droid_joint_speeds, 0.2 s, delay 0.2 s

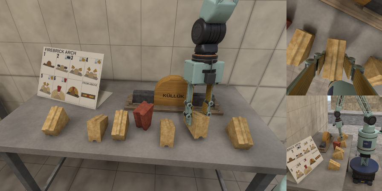R joints 62 28 138 9 25 3, 253 -377 85, -3 19 -98, -96 -28 -3, 54. Torso joints 20. Camera 432 149 514, 8 -84 -53, -100 -9 0

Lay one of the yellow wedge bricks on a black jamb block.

[0.11, -0.09, -0.13, -0.43, 0.17, -0.46, 0.77, 0.000]
